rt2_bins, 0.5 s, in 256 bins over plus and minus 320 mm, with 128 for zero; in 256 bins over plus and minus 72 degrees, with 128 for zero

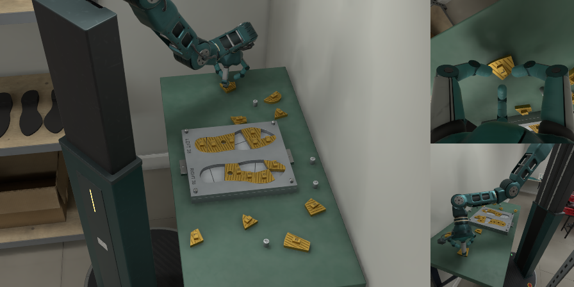R 512 85 35, 0 0 -100, -1 -100 0, 39, tips 0 -28 137, 23 14 136, -24 14 136. Base. Camera -732 -1008 1339, 52 49 -70, 68 -73 0

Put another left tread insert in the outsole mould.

0 128 128 120 128 128 128 210 128 131 128 126 127 128 130 126 128 128 128 128
